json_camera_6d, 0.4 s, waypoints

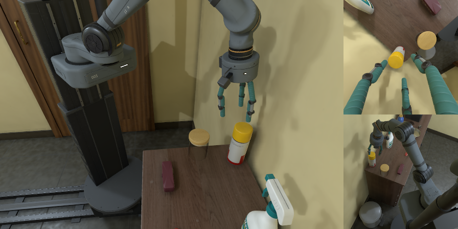R 220 -10 692, 15 77 62, -99 13 8, 81. Base. Camera 667, -1 -78 -62
{"arm": {"position": [0.220, -0.010, 0.692], "rotation": [0.022, 0.620, -0.784, -0.988, 0.134, 0.078], "gripper": 0.081}, "base": [0.000, 0.000, 0.000]}

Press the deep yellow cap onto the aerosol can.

{"arm": {"position": [0.200, -0.021, 0.693], "rotation": [0.023, 0.623, -0.782, -0.989, 0.128, 0.073], "gripper": 0.081}, "base": [0.000, 0.000, 0.000]}
